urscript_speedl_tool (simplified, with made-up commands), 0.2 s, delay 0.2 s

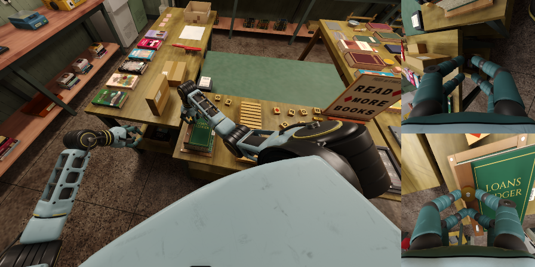R -57 623 444, 0 100 0, 91 0 -41, 19, tips 18 -18 130, 19 18 131, -19 5 126, -19 -6 126. L -300 551 304, 33 80 51, -14 57 -81, 11, tips 19 13 131, 19 -14 131, -19 -14 131, -19 14 131. Base. Head -30 60. Camera 739, 0 87 50, 100 0 0

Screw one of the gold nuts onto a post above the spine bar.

right: speedl(in_tool([0.004, -0.001, 0.000, 0.00, 0.00, 0.11]), a=5)
right: rq_move(245)
right: set_thumb([0.000, 0.000, 0.000])
right: set_index([0.000, 0.000, 0.000])
right: set_middle([0.000, 0.000, 0.000])
right: set_ring([0.000, 0.000, 0.000])
left: speedl(in_tool([0.000, 0.000, 0.000, 0.00, 0.00, 0.00]), a=5)
left: rq_move(229)
left: set_thumb([0.000, 0.000, 0.000])
left: set_index([0.000, 0.000, 0.000])
left: set_middle([0.000, 0.000, 0.000])
left: set_ring([0.000, 0.000, 0.000])
set_base([0.000, 0.000, 0.00])
set_head([0.00, 0.00])
